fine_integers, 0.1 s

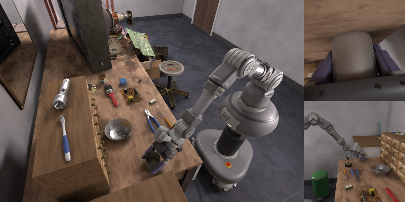R 745 142 28, 76 15 -63, -20 98 0, 70. Camera 875 462 742, -27 -67 -69, -93 35 3
74508,14154,2800,-2261,22441,1070,7014

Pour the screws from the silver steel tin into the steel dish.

74473,14161,2752,-2277,22436,1054,9400
